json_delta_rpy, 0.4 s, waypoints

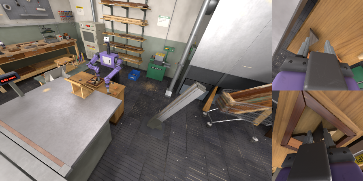R 482 51 74, 0 0 -100, 70 71 0, 37. L 638 364 58, 0 -1 -100, -86 -52 1, 49. Base. Camera 1637 1173 1115, -73 -24 -64, -39 92 10

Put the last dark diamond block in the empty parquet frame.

{"right": {"position": {"x": -0.5, "y": 1.6, "z": 0.2}, "rotation": {"roll": 0.4, "pitch": 0.1, "yaw": -0.8}, "grip": 0.29}, "left": {"position": {"x": 5.0, "y": 13.6, "z": -0.3}, "rotation": {"roll": 0.5, "pitch": -0.4, "yaw": 0.9}}}
